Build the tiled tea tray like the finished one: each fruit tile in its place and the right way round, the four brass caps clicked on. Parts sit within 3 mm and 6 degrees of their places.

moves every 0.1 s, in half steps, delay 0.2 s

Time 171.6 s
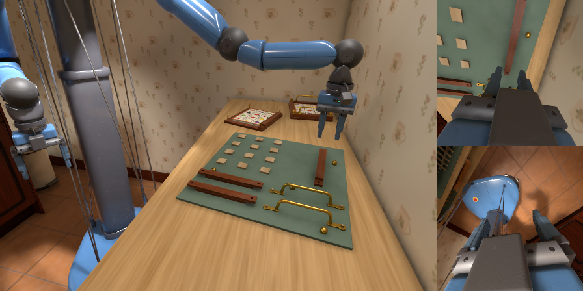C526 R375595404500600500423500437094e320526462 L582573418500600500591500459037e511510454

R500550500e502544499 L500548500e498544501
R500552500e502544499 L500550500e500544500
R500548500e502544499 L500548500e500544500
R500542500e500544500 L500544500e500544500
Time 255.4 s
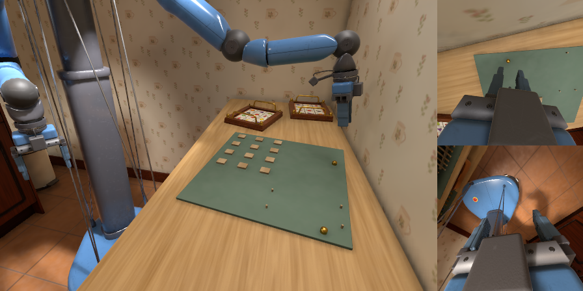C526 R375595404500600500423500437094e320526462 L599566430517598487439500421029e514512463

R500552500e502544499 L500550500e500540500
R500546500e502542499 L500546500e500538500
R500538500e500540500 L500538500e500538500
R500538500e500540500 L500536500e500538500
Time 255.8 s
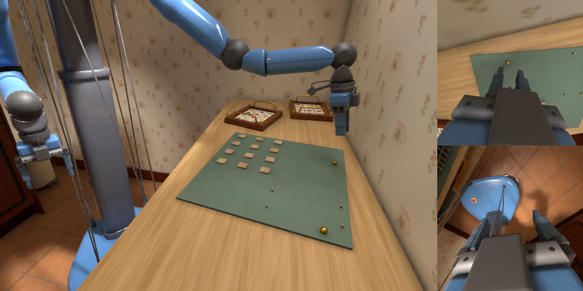C526 R375604404500600500423500437094e321534462 L599576430517598488439500421029e513520463

R500540500e500540500 L500540500e500540500
R500538500e500540500 L500540500e500540500
R500536500e500540500 L500536500e500540500
R500532500e500540500 L500530500e500540500
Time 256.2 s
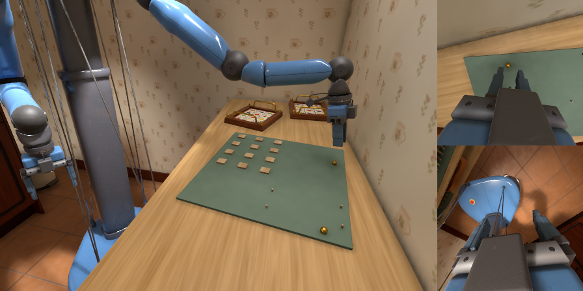C526 R375613404500600500423500437094e321543462 L599585430517598487439500421029e513529463

R500520500e500532500 L500520500e500532500
L500506500
hold
R498500501
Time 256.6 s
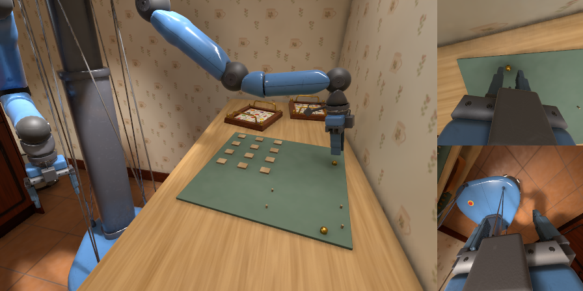C526 R375620404500600500423500437094e321551462 L599592430517598488439500421029e514537463

hold
hold
L501518502
L504534503
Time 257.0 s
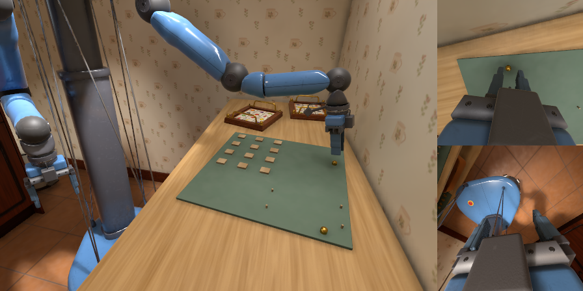C526 R375620404500600500423500437094e321551462 L599591430517598487439500421029e514537463

L505542502
L503540501
L500530500
L500520500
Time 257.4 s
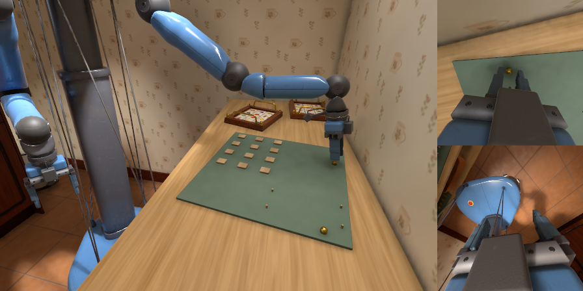C526 R375620404500600500423500437094e321551462 L600598430517598488439500421029e514536463

hold
L500502500
L500500500498500501471
hold
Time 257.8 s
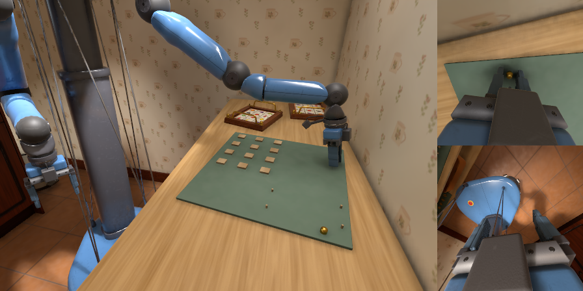C526 R375620404500600500423500437094e321551462 L600603430517598487439500421029e515535463

hold
hold
hold
hold
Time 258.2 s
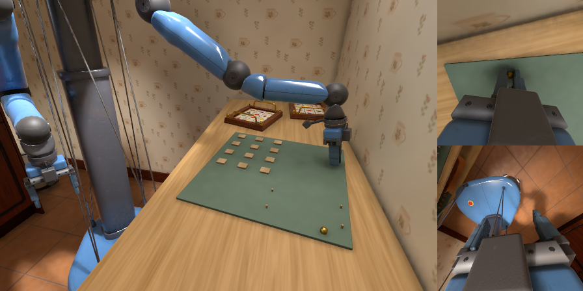C526 R375620404500600500423500437094e321551462 L600603430516598487439499421015e515535463

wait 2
L499490503
L499476507501500497500
L493458523499500494500
L486442545497500493500
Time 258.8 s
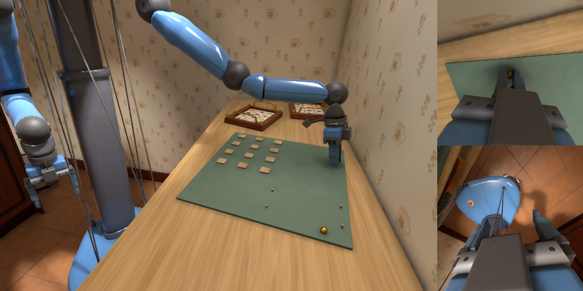C526 R375620404500600500423500437094e321551462 L600601431517598487439500421015e515536464

L477434571497500488500
L469432593498500487500
L464450606499498489500
L463468611499498489500
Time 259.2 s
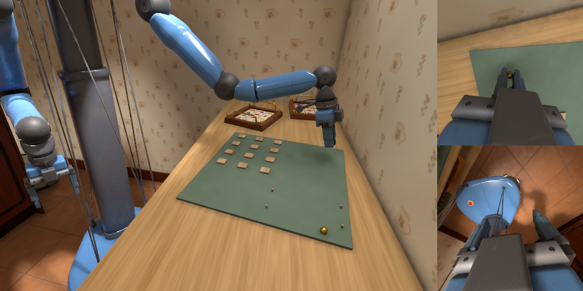C526 R375620404500600500423500437094e321551462 L596589443524596485439503421015e507546470

L462486614500498491500
L462496614501498493500
L462500614504498494500
L461500612504498494500
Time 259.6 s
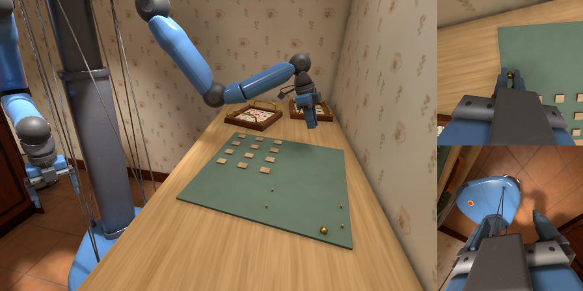C526 R375620404500600500423500437094e321551462 L588582467532594485440507420015e497557481

L461500612505498496500
L462500614505498497500
L461500612505498497500
L461500612506498499500
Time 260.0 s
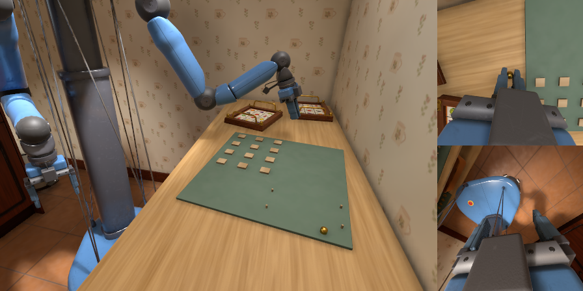C526 R375620404500600500423500437094e321551462 L579582492536593488442512419015e487563490

L461500612505498502500
L459500613504498505500
L459500613504498505500
L458500611504498505500
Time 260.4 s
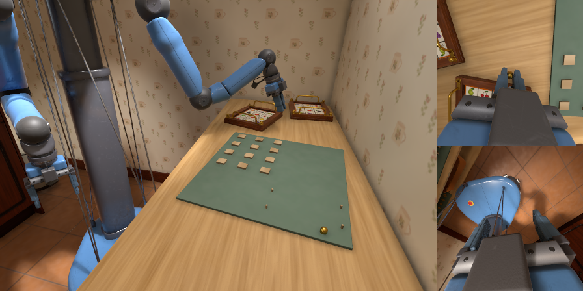C526 R375620404500600500423500437094e321551462 L570582516536593492443515419015e482565498

L458502611503498507500
L458502611502498508500
L460500610502498508500
L457500609501498511500
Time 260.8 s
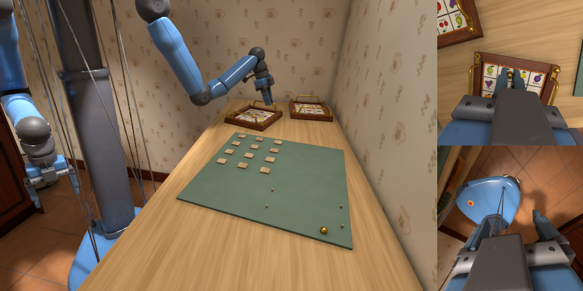C526 R375620404500600500423500437094e321551462 L561583541532595494443514419015e481564507

L457500609499498512500
L457502609496498511500
L461512599494498512500
L466524585494498510500
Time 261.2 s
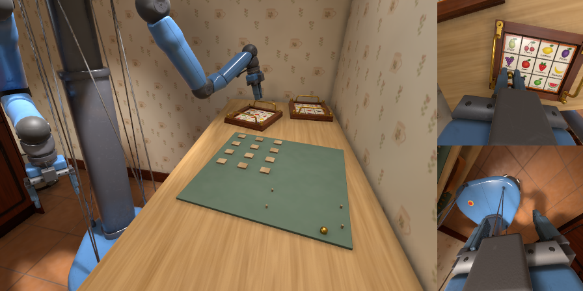C526 R375620404500600500423500437094e321551462 L552583565525597493443509418015e482559519

L475536559495498509500
L484540532496498506500
L495532513497500504500
L499520503
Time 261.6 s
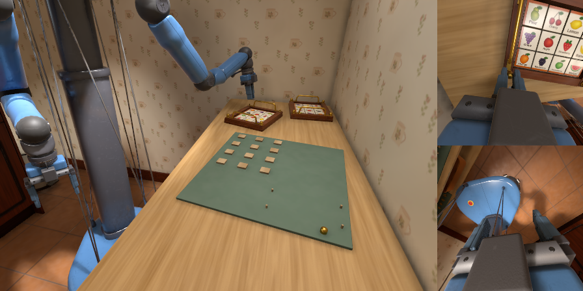C526 R375620404500600500423500437094e321551462 L545589582518598488444500417015e483553530

L502510499
hold
hold
hold
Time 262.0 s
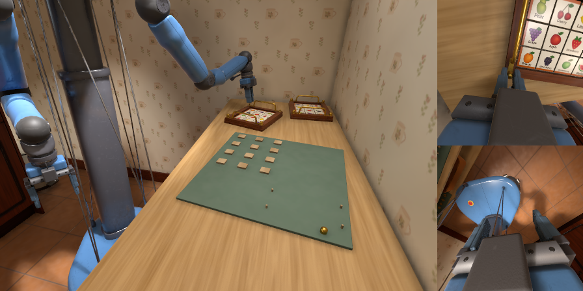C526 R375620404500600500423500437094e321551462 L545593583517598487444499417015e483552531

L499504498
L497506499
L497508499
L500508500
L500508500
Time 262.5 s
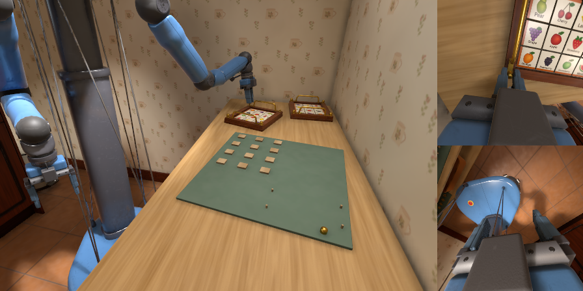C526 R375620404500600500423500437094e321551462 L544594582517598487444499417015e483552531

L500508500
hold
hold
L500500500
